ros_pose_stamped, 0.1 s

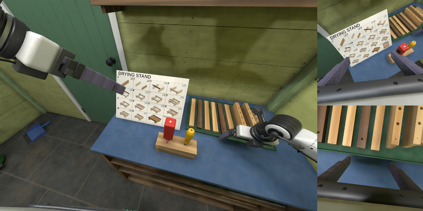R 444 -365 838, 31 -6 -95, -20 -98 -1, 120. L 412 193 1184, 56 -32 -77, -50 -87 0, 128. Base. Head 5 45. Camera 151 7 1357, 71 6 -71, 9 -100 0
right_pose: {position: {x: 0.4438, y: -0.3647, z: 0.8375}, orientation: {x: 0.983, y: -0.098, z: 0.157, w: 0.012}}
right_gripper: {position: 0.1200}
left_pose: {position: {x: 0.4122, y: 0.1933, z: 1.1837}, orientation: {x: 0.908, y: -0.244, z: 0.330, w: 0.089}}
left_gripper: {position: 0.1280}
base: {forward: 0.0000, left: 0.0000, turn_left: 0.000}
head: {pan: 0.088, tilt: 0.784}

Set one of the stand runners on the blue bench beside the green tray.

right_pose: {position: {x: 0.4609, y: -0.3791, z: 0.8654}, orientation: {x: 0.980, y: -0.102, z: 0.170, w: 0.015}}
right_gripper: {position: 0.0800}
left_pose: {position: {x: 0.4123, y: 0.1934, z: 1.1838}, orientation: {x: 0.908, y: -0.244, z: 0.330, w: 0.089}}
base: {forward: -0.0002, left: 0.0000, turn_left: 0.000}
